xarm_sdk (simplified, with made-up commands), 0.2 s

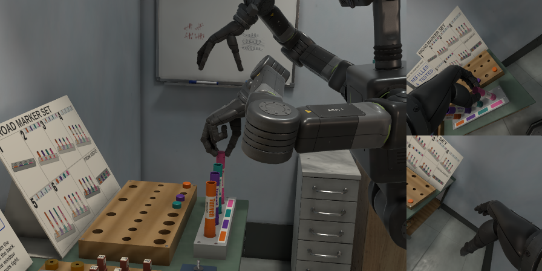R 459 -270 292, 0 0 -100, 100 0 0, 96, tips 15 -12 123, 21 106 124, 4 106 125, -13 107 122, -28 104 102. L 435 63 126, 1 1 -100, -100 6 -1, 13, tips 15 -33 124, 24 -61 125, 6 -63 125, -10 -43 56, -22 -42 51. Base. Camera 393 1323 481, 7 -97 -24, -100 -8 3
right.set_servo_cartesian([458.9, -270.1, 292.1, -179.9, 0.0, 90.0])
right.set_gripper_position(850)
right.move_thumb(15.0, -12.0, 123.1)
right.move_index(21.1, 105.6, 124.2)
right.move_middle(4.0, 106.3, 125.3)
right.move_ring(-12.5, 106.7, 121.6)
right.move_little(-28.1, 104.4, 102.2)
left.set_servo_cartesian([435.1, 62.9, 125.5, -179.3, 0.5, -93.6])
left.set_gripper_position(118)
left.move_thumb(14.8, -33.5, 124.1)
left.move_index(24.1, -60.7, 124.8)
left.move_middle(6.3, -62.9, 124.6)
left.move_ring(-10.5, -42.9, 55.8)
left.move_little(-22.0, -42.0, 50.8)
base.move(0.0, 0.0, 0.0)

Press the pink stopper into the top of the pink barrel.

right.set_servo_cartesian([459.3, -270.1, 291.8, -179.9, 0.0, 90.0])
left.set_servo_cartesian([433.9, 63.3, 117.6, -179.6, 1.0, -93.6])
left.set_gripper_position(0)
left.move_thumb(16.8, -56.4, 115.1)
left.move_index(22.1, -49.7, 120.8)
left.move_middle(5.3, -50.9, 119.6)
left.move_ring(-10.7, -43.2, 55.7)
left.move_little(-21.2, -41.2, 51.4)
base.move(-0.1, 0.0, 0.0)
